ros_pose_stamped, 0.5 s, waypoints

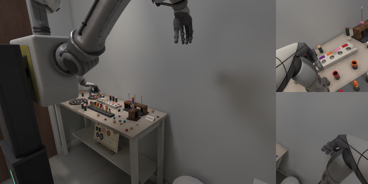R 499 -453 1338, 0 0 -100, 100 0 0, 104, tips 9 -10 133, 25 112 135, 7 113 135, -11 113 131. L 511 329 911, 4 -21 -98, -99 12 -7, 13, tips 16 -30 122, 18 -71 123, 7 -47 80, -11 -44 71. Base. Camera -230 -766 1298, 75 60 -27, 62 -78 -2
right_pose: {position: {x: 0.4991, y: -0.4534, z: 1.3380}, orientation: {x: -0.707, y: -0.707, z: 0.000, w: 0.002}}
right_gripper: {position: 0.1037}
right_thumb: {thumb_x: 0.0088, thumb_y: -0.0099, thumb_z: 0.1331}
right_index: {index_x: 0.0249, index_y: 0.1122, index_z: 0.1349}
right_middle: {middle_x: 0.0065, middle_y: 0.1127, middle_z: 0.1353}
right_ring: {ring_x: -0.0114, ring_y: 0.1131, ring_z: 0.1313}
left_pose: {position: {x: 0.5106, y: 0.3291, z: 0.9107}, orientation: {x: 0.659, y: -0.745, z: 0.094, w: 0.055}}
left_gripper: {position: 0.0131}
left_thumb: {thumb_x: 0.0163, thumb_y: -0.0297, thumb_z: 0.1220}
left_index: {index_x: 0.0179, index_y: -0.0714, index_z: 0.1232}
left_middle: {middle_x: 0.0071, middle_y: -0.0467, middle_z: 0.0803}
left_ring: {ring_x: -0.0108, ring_y: -0.0435, ring_z: 0.0715}
base: {forward: 0.0000, left: 0.0000, turn_left: 0.000}

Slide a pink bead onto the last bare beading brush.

right_pose: {position: {x: 0.4992, y: -0.4530, z: 1.3381}, orientation: {x: -0.707, y: -0.707, z: 0.000, w: 0.001}}
left_pose: {position: {x: 0.4662, y: 0.4415, z: 0.8408}, orientation: {x: 0.573, y: -0.814, z: 0.083, w: 0.049}}
left_gripper: {position: 0.0128}
left_thumb: {thumb_x: 0.0161, thumb_y: -0.0298, thumb_z: 0.1221}
left_middle: {middle_x: 0.0071, middle_y: -0.0468, middle_z: 0.0804}
left_ring: {ring_x: -0.0108, ring_y: -0.0435, ring_z: 0.0716}
base: {forward: 0.0000, left: 0.0002, turn_left: 0.000}
